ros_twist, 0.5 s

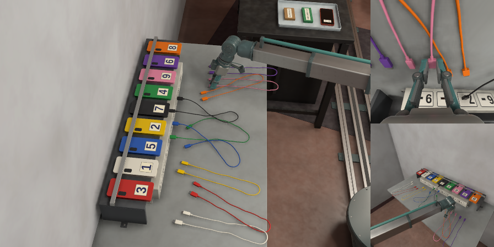R 946 -273 20, 29 4 -96, -14 99 0, 15. Base. Camera 903 1226 1434, 8 -66 -75, -99 -11 0

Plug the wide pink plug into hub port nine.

twist: {linear: {x: 0.100, y: -0.019, z: 0.056}, angular: {x: 0.00, y: -0.02, z: -0.15}}
gripper: {position: 0.000}
cmd_vel: {linear: {x: 0.000, y: 0.000}, angular: {z: 0.000}}
